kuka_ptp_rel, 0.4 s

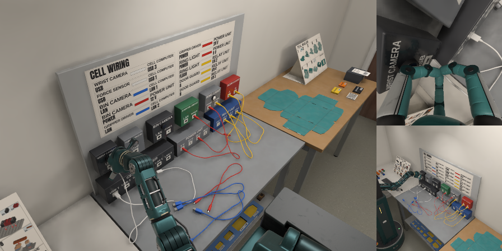R joints 107 65 61 19 -56 167, -83 -709 177, 2 -54 -84, 5 84 -54, 0, tips 0 -4 137, 8 5 141, -8 5 141. Torso joints 486. Base. Camera 258 8 976, -58 -54 -61, -69 73 1

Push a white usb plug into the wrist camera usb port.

PTP_REL {A1 0.27, A2 -3.76, A3 4.68, A4 1.94, A5 4.06, A6 -1.06}
GRIP(13.3)
